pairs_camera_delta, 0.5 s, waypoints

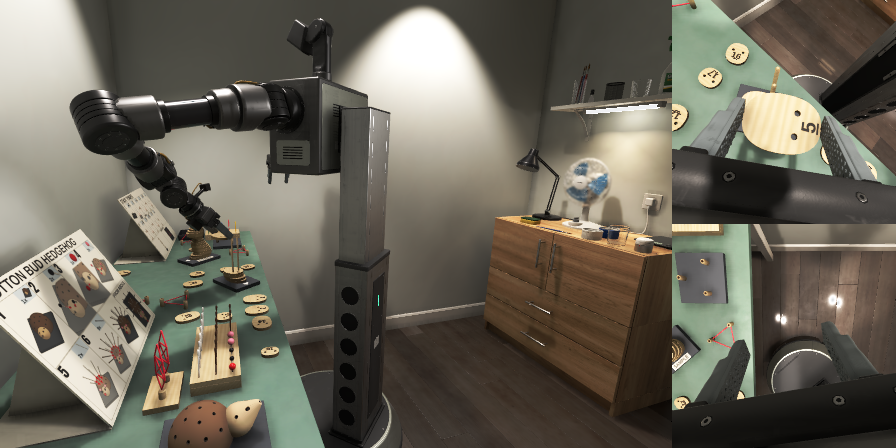R -271 -203 1624, -15 89 42, 85 -10 51, 72. L -376 30 1134, 42 58 70, 79 14 -59, 74. Base. Camera 480, 2 -98 -22

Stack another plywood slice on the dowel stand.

R: position x=+1 y=-1 z=-2 rotation rx=+0.1 ry=+0.0 rz=+0.1 | L: position x=+14 y=-5 z=+60 rotation rx=+0.2 ry=+0.0 rz=+0.0 grip=-10 | base forward=+0 left=+0 turn_left=+0.0
